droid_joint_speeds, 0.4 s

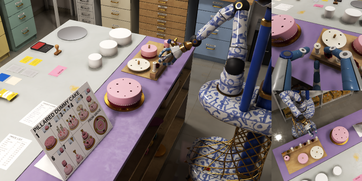R joints 81 33 73 140 -23 -13 97, 522 -4 140, 74 33 -59, 8 -91 -40, 46, tips 0 -31 146, 27 16 146, -27 16 146. Torso joints 498. Base. Camera -163 1659 1245, 37 -71 -60, -88 -47 0

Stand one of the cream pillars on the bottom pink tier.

[-0.34, 0.06, -0.32, -0.06, 0.07, -0.14, -0.09, 0.68, 0.000, 0.000, 0.000, 0.000, 0.000, 0.000, 0.000, 0.000, 0.000, 0.000, 0.000, 0.000, 0.000]
